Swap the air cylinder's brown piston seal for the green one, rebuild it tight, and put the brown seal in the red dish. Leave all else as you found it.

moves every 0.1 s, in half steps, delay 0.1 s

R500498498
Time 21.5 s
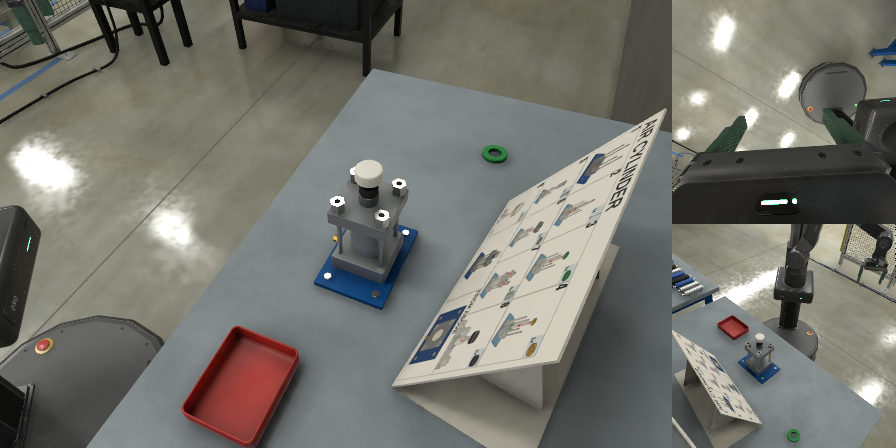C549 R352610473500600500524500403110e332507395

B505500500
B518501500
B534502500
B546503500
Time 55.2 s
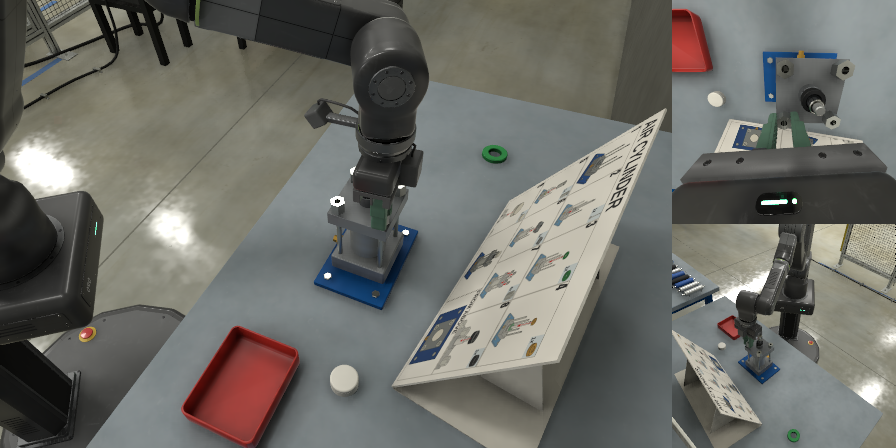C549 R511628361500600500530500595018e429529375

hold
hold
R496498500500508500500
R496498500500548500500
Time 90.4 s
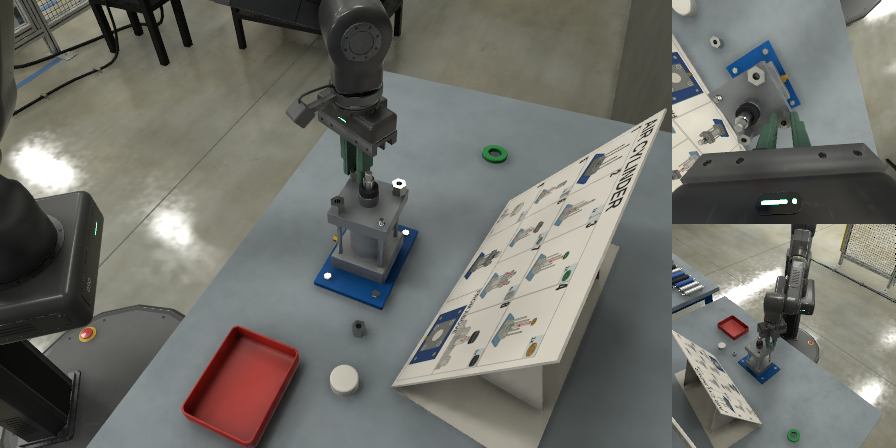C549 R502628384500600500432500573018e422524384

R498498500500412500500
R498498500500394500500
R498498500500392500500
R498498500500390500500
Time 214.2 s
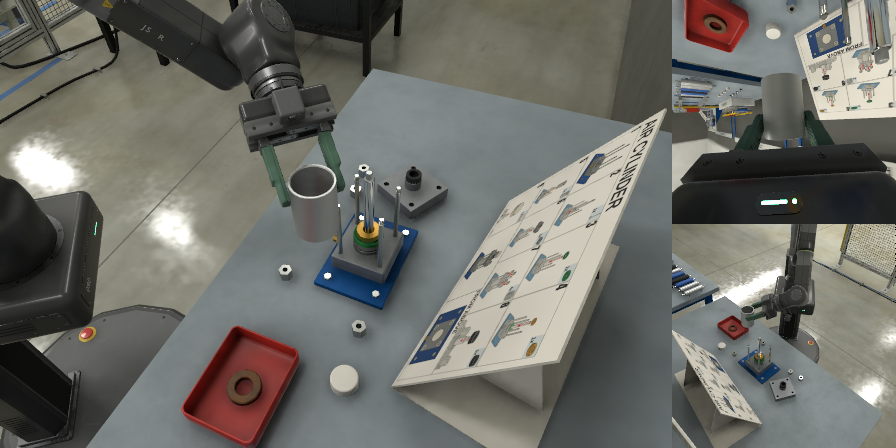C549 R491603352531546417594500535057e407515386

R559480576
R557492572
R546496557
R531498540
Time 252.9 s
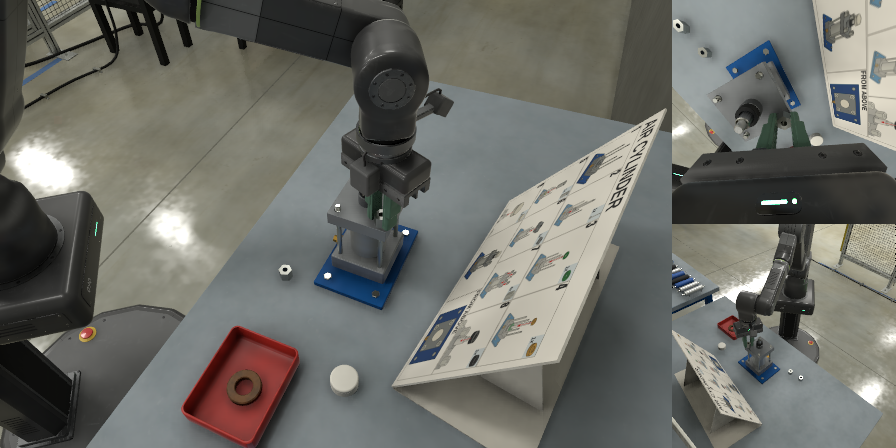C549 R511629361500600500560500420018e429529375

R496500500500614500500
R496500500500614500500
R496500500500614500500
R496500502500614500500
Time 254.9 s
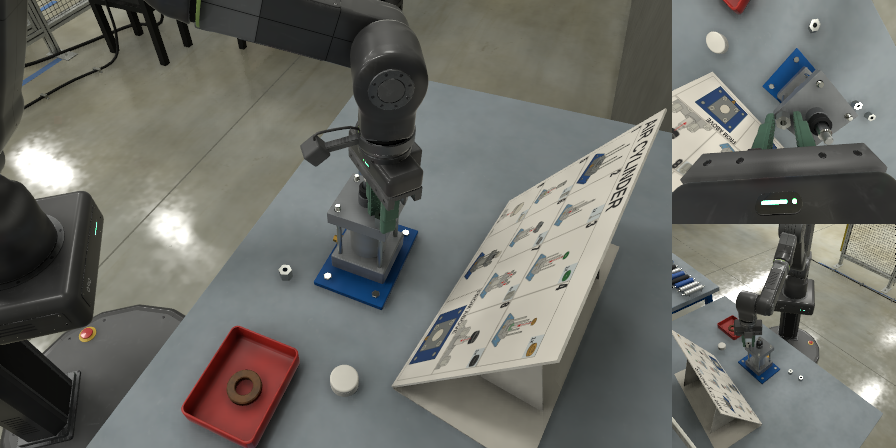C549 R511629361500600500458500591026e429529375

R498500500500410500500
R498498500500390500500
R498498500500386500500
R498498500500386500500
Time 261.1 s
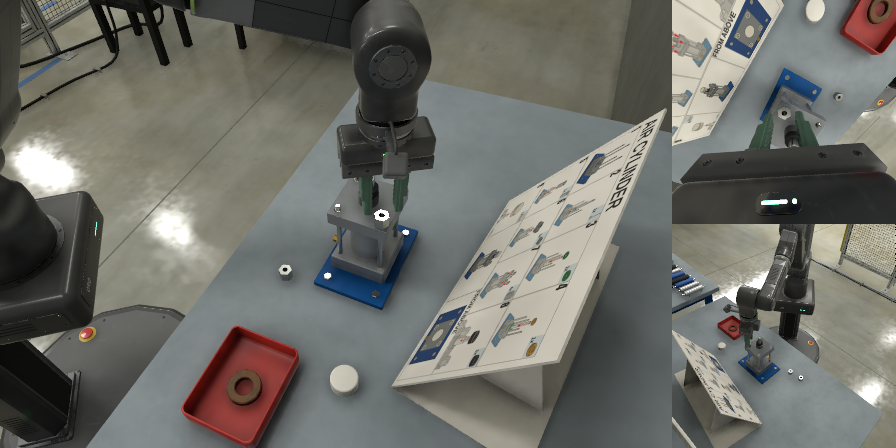C549 R511621363500600500401500485031e427527375

R523450567500458500500
R525458580500448500500
R524466589500440500500
R514488585500436500500
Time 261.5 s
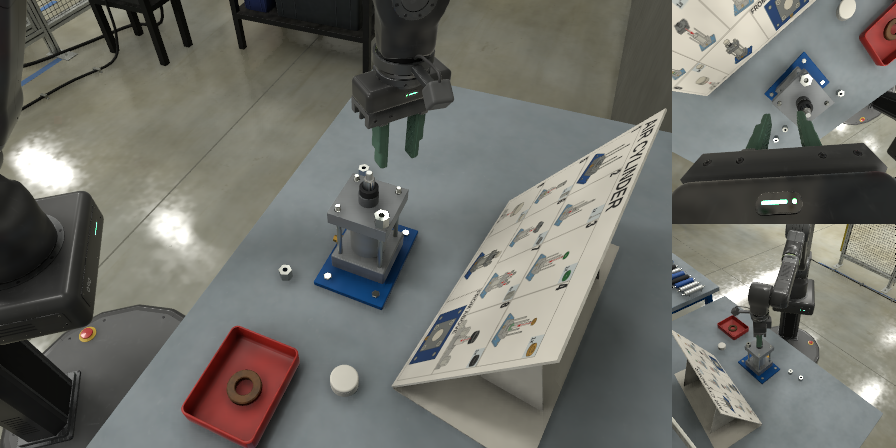C549 R517612378500600500412500452036e427528381

R499518578500434500500
R486548565502434500500
R473570550502438500500
R467584540500442500500
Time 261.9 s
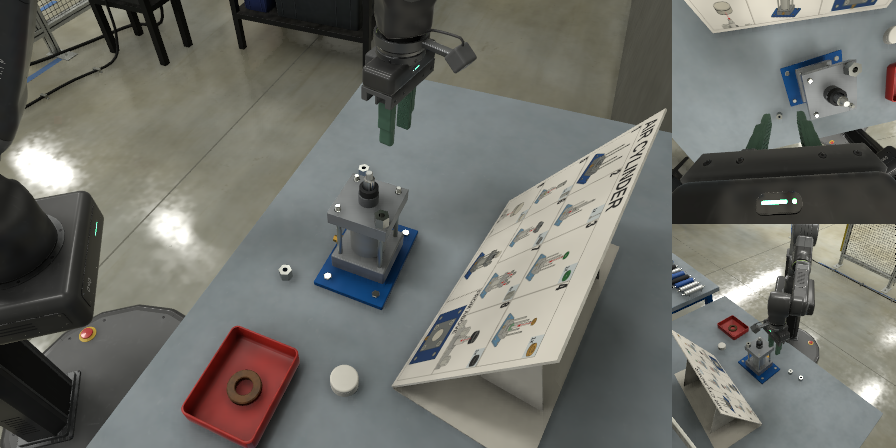C549 R516618394500600500446500416036e428530388

R465588538500444500500
R467588538500446500500
R466588536502446500500
R466584534502448500500
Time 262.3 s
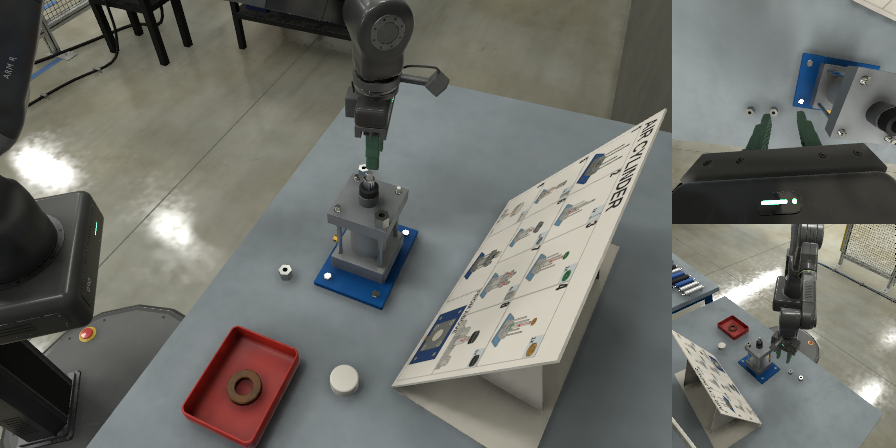C549 R509638403500600500486500401036e429532394

R468578534500450498500
R472564528500458498500
R479546519500470500500
R489528511500482500500
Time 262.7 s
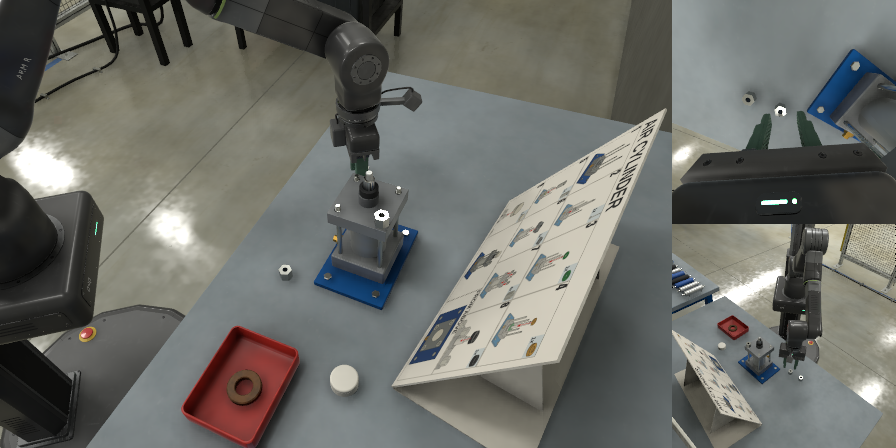C549 R503654409500600500521500402036e431536399

R494510504
R496500500
hold
hold
hold
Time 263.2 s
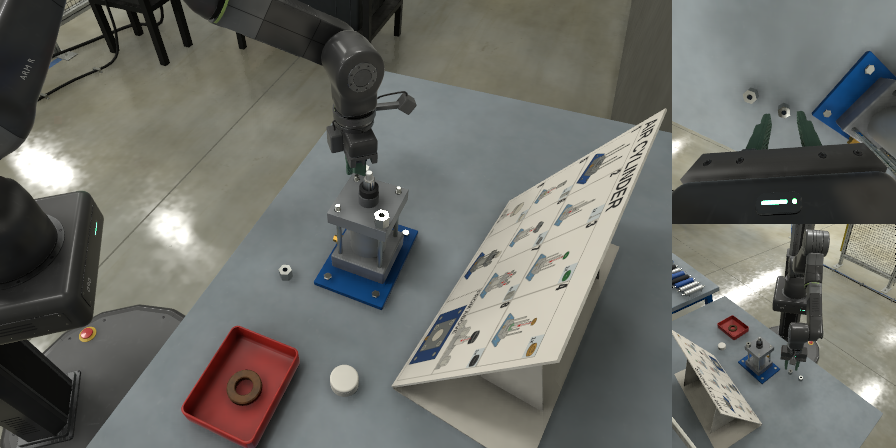C549 R502657410500600500526500403036e432537401

hold
R500498498
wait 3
R498516498
R498532498
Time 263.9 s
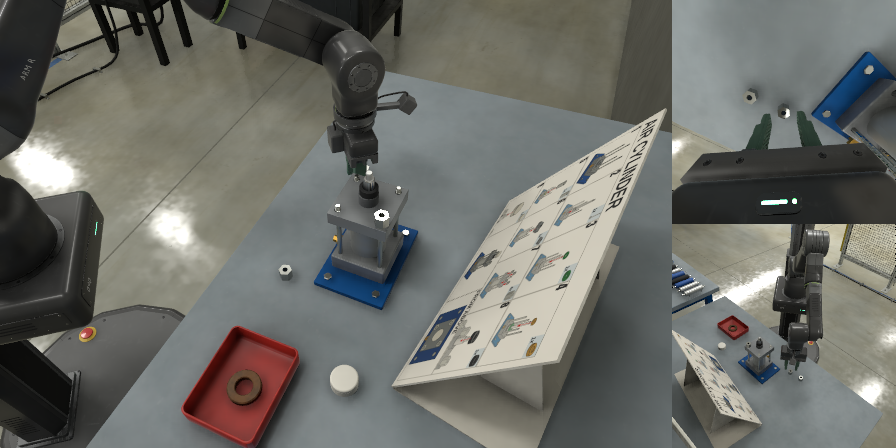C549 R502656410500600500526500403036e432537401

R498538500
R498532500
R496518500
hold
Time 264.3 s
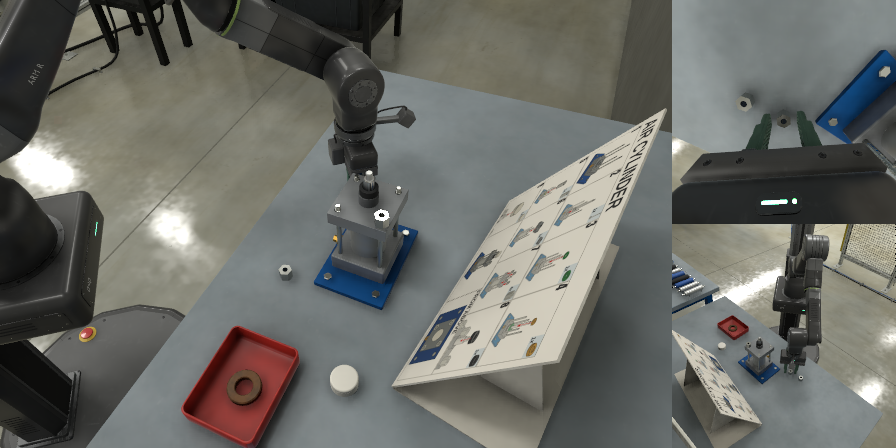C549 R502664410500600500526500403036e435541402

hold
R500498498500500500464
hold
hold
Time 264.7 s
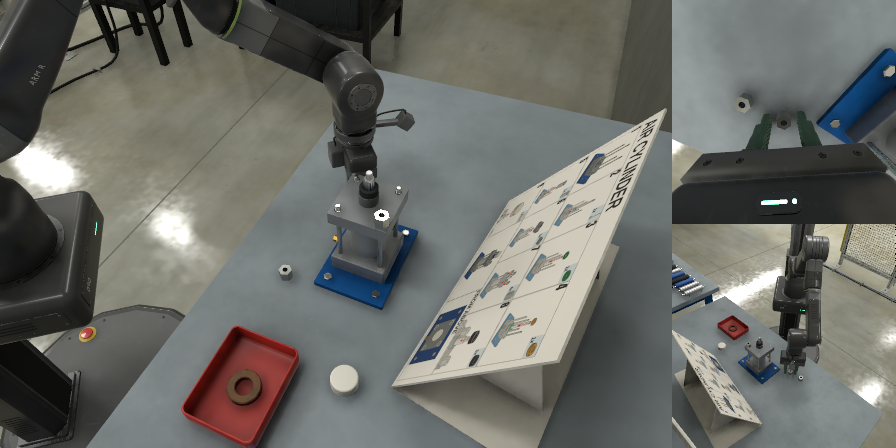C549 R502665410500600500526500403036e436542402

hold
hold
hold
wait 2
R498476498502498500500
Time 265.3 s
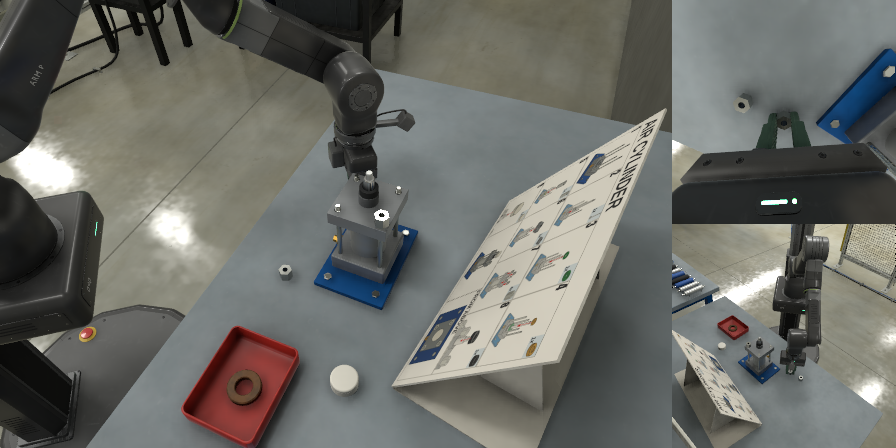C549 R502665410500600500526500403018e436542402

R498454498502490500500
R497446492500466500500
R499446484500440500500
R501444478500418500500
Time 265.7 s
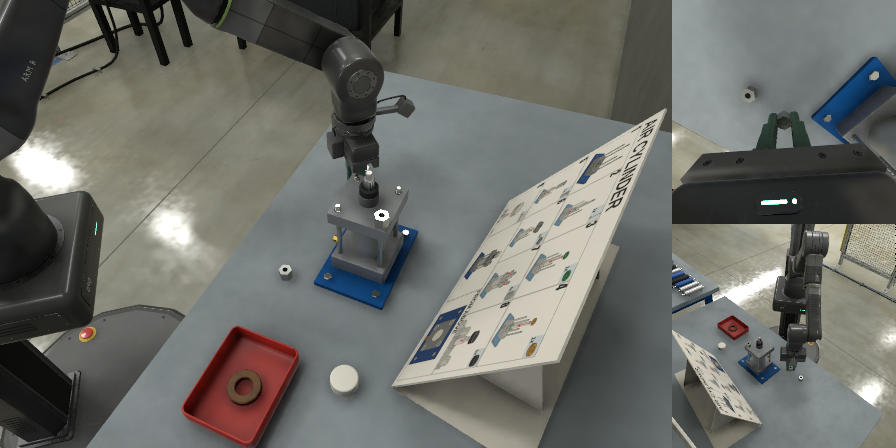C549 R502657409500600500538500407018e432537400

R500444476500402500500
R498444474498394500500
R498444474498394500500
R498442474500394500500
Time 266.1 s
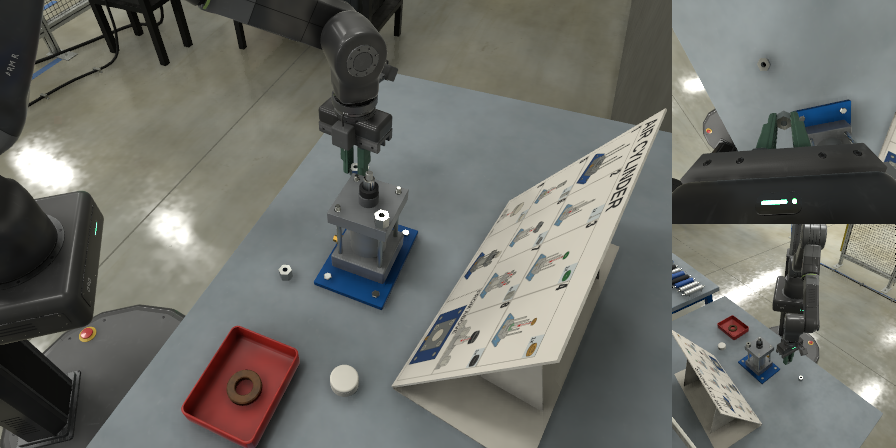C549 R502645404500600500589500455018e428531396

R498444474500394500500
R500446470500394500500
R500450468500394500500
R499456462500394500500
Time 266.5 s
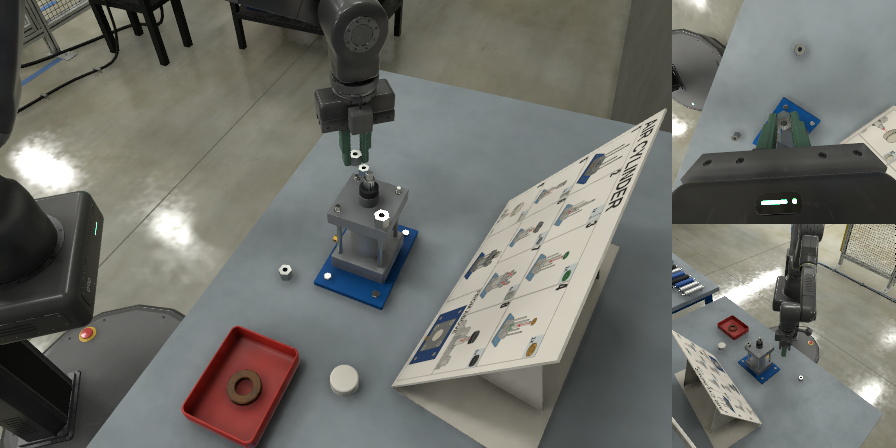C549 R502633398500600500594500533018e423526392

R499460456500394500500
R499466454500400500500
R499472456500410500500
R500482466500430500500
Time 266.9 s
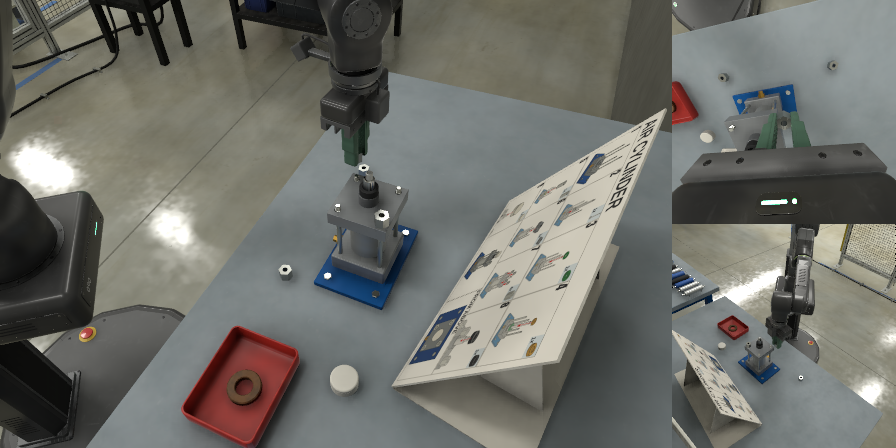C549 R502624389500600500542500591018e420523387

R498494476500452500500
R499514488500474500500
R498528496
R498530500
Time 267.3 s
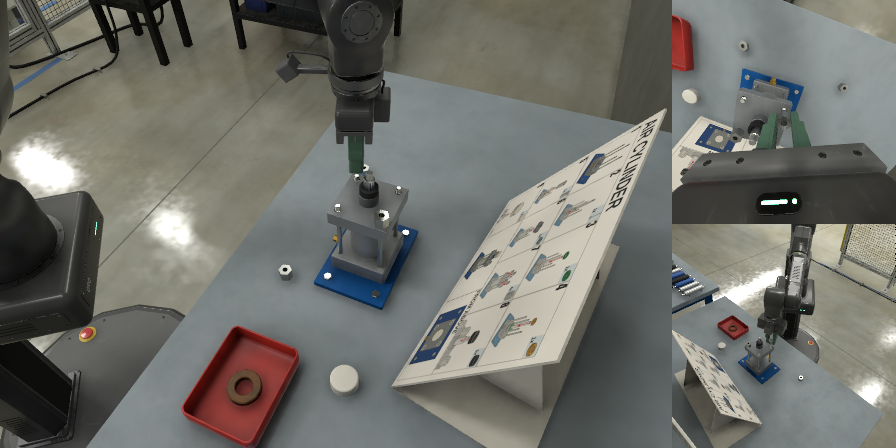C549 R502623384500600500504500600018e420523384

R498520500500500498500
R498508500
R498502498
hold
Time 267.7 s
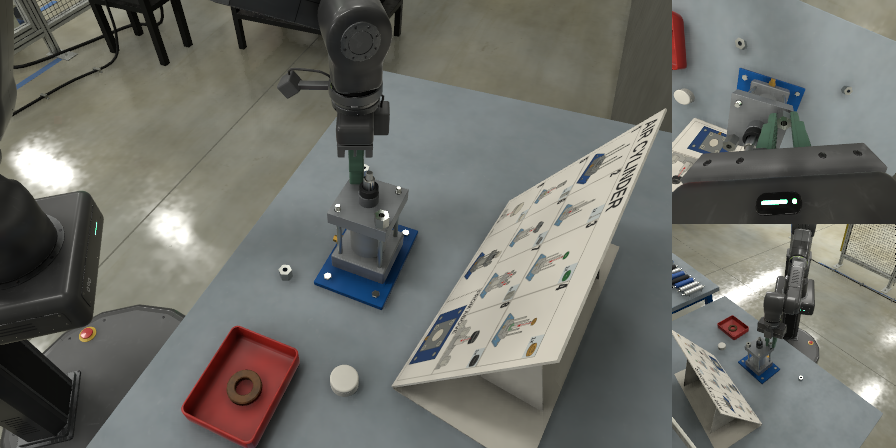C549 R502628384500600500504500600018e422524384

R498502498500500500500
R498502498500508500500
R498502498500548500500
R498502498500592500500
R498502498500610500500
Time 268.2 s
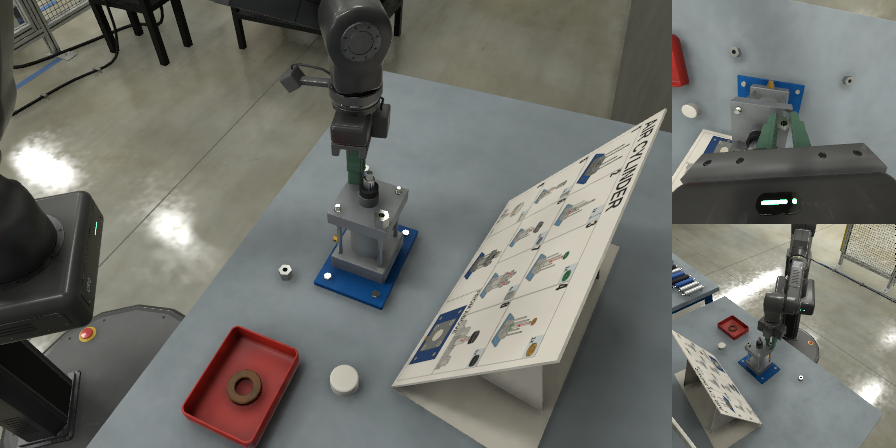C549 R502628384500600500528500596018e422524384

R498502498500614500500
R498502498500616500500
R498502498500616500500
R498500498500616500500
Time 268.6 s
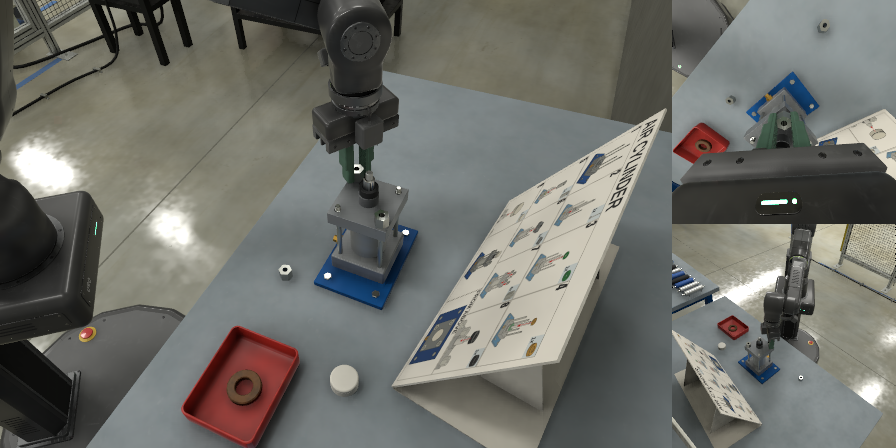C549 R502628384500600500591500541018e422524384

R498500498500614500500
R498500498500614500500
R498500498500614500500
R498500498500614500500
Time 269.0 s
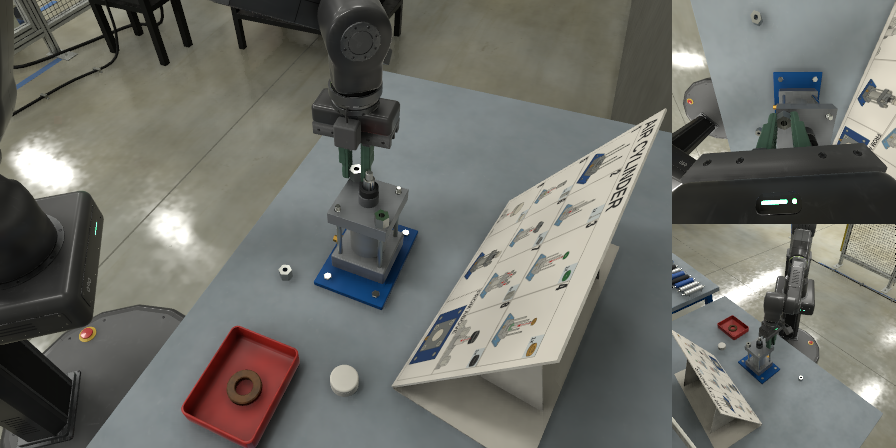C549 R502628384500600500590500456018e422524384

R498500498500614500500
R498500498500614500500
R498500498500614500500
R498500498500614500500
